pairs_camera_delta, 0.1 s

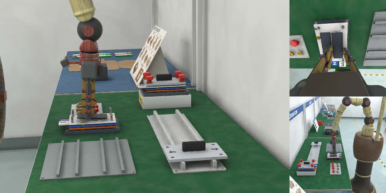R -193 50 1637, -5 96 27, 11 27 -96, 37. Base. Camera 1277, -2 -97 -22

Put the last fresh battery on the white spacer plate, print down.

position x=+0 y=+4 z=+0 grip=-8 | base forward=+0 left=+0 turn_left=+0.0
